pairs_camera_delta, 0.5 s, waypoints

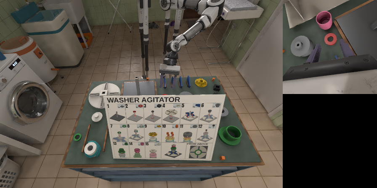R 148 -44 739, -13 98 13, -97 -16 21, 58. Base. Camera 627, -7 -62 -78

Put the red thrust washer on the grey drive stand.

position x=-7 y=+58 z=+9 rotation rx=-0.1 ry=+0.3 rz=-0.2
